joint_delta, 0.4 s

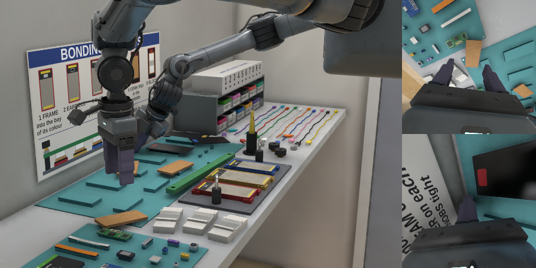R joints 71 18 -95 63 -45 -31 33, 681 -108 13, 53 1 -85, -85 -1 -53, 0. L joints 108 56 -126 109 -67 3 15, 443 341 112, 0 0 -100, 82 -57 0, 67. Torso joints 588. Base. Camera -133 1186 476, 40 -87 -27, -91 -42 0

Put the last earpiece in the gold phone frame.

R498514490540497483524500 L499500499500501499500500 T501 B500500500
